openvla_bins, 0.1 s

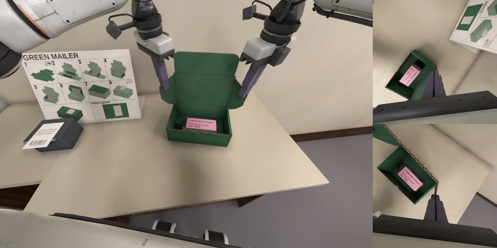R 199 -110 430, -3 56 83, 86 -41 31, 2. L -80 -142 461, 8 57 82, -65 -59 47, 2. Base. Camera 439, 0 -67 -74

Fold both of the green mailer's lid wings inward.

123 130 127 130 143 146 0 131 131 126 129 113 110 0 128 128 128
